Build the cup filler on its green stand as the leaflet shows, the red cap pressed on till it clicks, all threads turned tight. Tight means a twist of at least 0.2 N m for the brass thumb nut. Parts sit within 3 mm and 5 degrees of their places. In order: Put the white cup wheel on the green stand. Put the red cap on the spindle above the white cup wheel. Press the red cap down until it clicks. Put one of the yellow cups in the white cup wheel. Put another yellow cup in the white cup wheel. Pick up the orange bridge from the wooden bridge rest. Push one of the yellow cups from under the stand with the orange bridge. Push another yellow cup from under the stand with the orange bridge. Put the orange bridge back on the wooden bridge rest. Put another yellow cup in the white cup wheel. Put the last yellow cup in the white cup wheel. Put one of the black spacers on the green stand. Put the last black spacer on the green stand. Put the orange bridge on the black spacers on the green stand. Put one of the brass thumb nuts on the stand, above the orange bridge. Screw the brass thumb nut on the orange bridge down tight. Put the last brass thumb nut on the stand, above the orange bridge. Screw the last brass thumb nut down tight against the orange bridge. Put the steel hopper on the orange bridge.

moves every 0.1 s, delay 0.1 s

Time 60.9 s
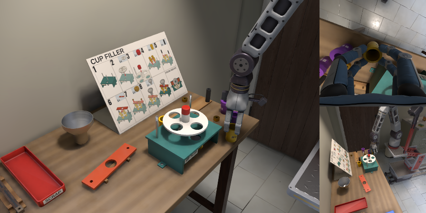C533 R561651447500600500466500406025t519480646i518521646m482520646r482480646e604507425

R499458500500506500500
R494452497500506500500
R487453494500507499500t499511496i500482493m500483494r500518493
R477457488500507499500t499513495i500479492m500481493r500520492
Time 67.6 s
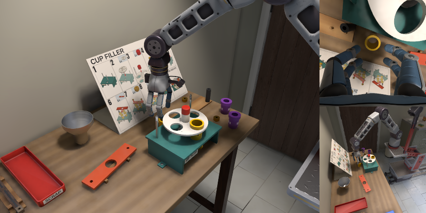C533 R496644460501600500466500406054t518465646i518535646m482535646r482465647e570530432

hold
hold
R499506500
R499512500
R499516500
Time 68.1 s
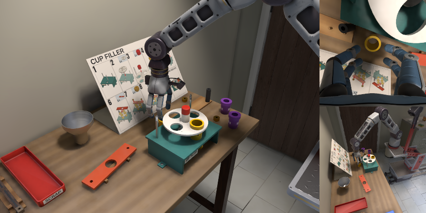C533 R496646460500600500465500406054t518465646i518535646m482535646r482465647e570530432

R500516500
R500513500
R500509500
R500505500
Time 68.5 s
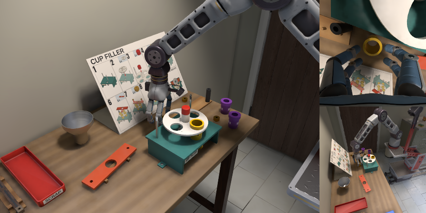C533 R496652460500600500465500406054t518465646i518535646m482535646r482465647e567533433

hold
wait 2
Rt500503500i500497500m500497500r500504500
Rt500507500i500493500m500493500r500505500
Rt500510500i500490500m500494500r500505500
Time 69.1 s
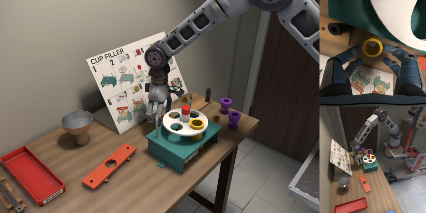C533 R496653460500600500465500406051t518466646i518534646m482533646r482467647e567534433

Rt500505500i500495500m500495500r500505500
Rt500499500i500501500m500495500r500505500
Rt500502500i500498500m500499500r500502500
Rt500509498i500488497m500491498r500510497
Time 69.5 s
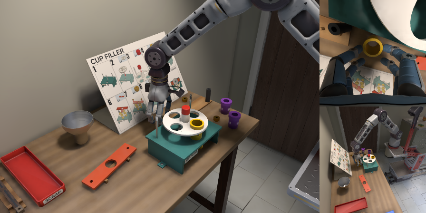C533 R496653460500600500465500406044t518470647i518531647m482527646r482473647e567534433

Rt500516496i500478494m500482494r500518494
Rt500519494i500473491m500477492r500522492
Rm500484494
R500495500t500519494i500473492m500492498r500508498
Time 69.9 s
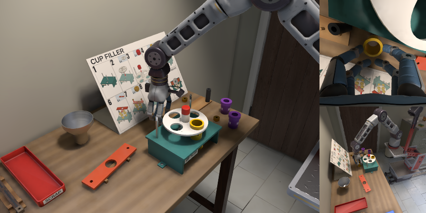C533 R496653460500600500465500406040t518473647i518529646m482508640r482491640e567534433

R500488500t500516496i500478494m500502502r500498502
R500476500500501500500t500513497i500482496m500506503r500494503
R500464500500503500500t500507499i500489498m500512504r500488504
R500454499500504500500t500505499i500492499m500513504r500487504
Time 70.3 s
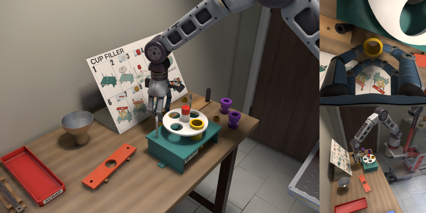C533 R496646460500600500464500407040t518473647i518529647m482510642r482490642e569532433

R501451498500505500500
R502450496500505500500i500491498r500496501
R503449494500506500500m500501500
R507454487500505500500
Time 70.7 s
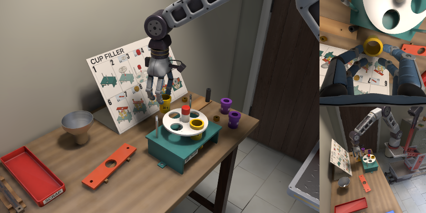C533 R496625459500600500458500409041t518472647i518530647m482521646r482479645e576524430

R512463478500504500500t500507499i500490498r500501500
R516480471499504500500m500499500
R517502468499504499500t500507498i500489498
R514517473500503499500i500490498
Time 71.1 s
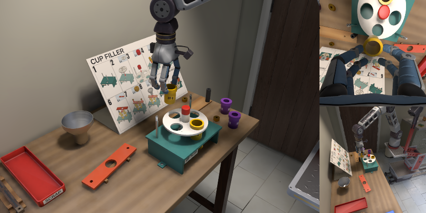C533 R502613450499600500452500412041t518472647i518530647m482520645r482480645e585516424

R508521485t500506498i500491498m500501500r500499500
R503516495500501500500
hold
Rt500507499i500489498m500499500r500501500
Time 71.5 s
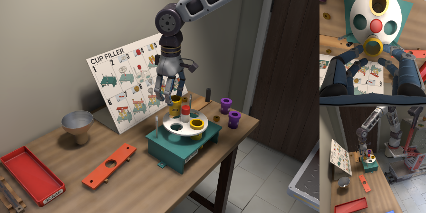C533 R505620444500600500450500414041t518472647i518530647m482521645r482479645e586515421

Rt500508498m500498499r500502499
Ri500488497
R500502501
R500504502499500500500t500507498i500489497
R500506502
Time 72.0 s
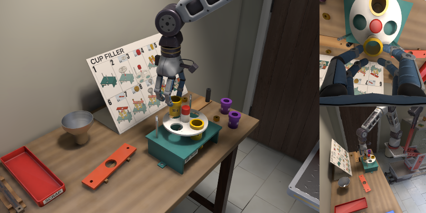C533 R505620444500600500450500414041t518472647i518530647m482519645r482481645e586515421

R500507501
R500510500
R500513500t500509498i500488497m500499500r500501500
R500517500
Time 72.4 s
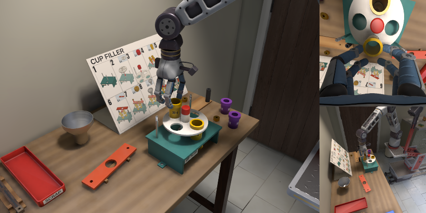C533 R505623445500600499450500414041t518472647i518529647m482519644r482481645e585516422

R500520500
R500520500
R500515500
R500508500
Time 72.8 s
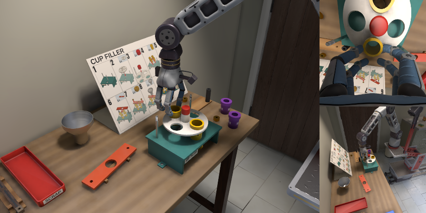C533 R505631445500600499450500414041t518472647i518529647m482518644r482482644e581518423

hold
Rt500507498i500489498m500501500r500499500
hold
hold
